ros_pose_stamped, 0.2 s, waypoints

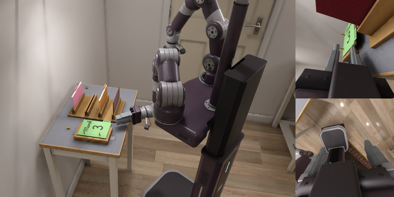R 350 -222 217, 0 0 -100, 0 -100 0, 94. L 356 196 58, 49 86 -10, 6 -14 -99, 27. Base. Camera -404 932 1018, 49 -63 -61, -76 -65 5
right_pose: {position: {x: 0.3498, y: -0.2217, z: 0.2170}, orientation: {x: -1.000, y: 0.000, z: 0.001, w: 0.001}}
right_gripper: {position: 0.0940}
left_pose: {position: {x: 0.3564, y: 0.1964, z: 0.0576}, orientation: {x: -0.726, y: 0.145, z: -0.212, w: 0.638}}
left_gripper: {position: 0.0268}
base: {forward: 0.0000, left: 0.0000, turn_left: 0.000}

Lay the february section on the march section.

right_pose: {position: {x: 0.3498, y: -0.2214, z: 0.2170}, orientation: {x: -1.000, y: 0.000, z: 0.000, w: 0.001}}
left_pose: {position: {x: 0.3612, y: 0.1917, z: 0.0801}, orientation: {x: -0.753, y: 0.167, z: -0.232, w: 0.593}}
left_gripper: {position: 0.0331}
